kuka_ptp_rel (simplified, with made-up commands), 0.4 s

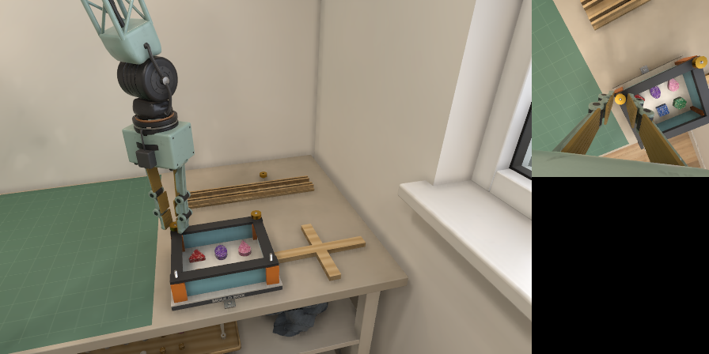R joints -5 38 126 0 17 -16, 635 55 907, 0 0 -100, 35 -94 0, 33. Torso joints 167. Base. Camera 263 -578 1404, 65 58 -48, 66 -75 -3

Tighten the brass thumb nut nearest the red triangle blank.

PTP_REL {A1 -0.04, A2 0.01, A3 -0.03, A4 -0.27, A5 0.08, A6 -35.48}
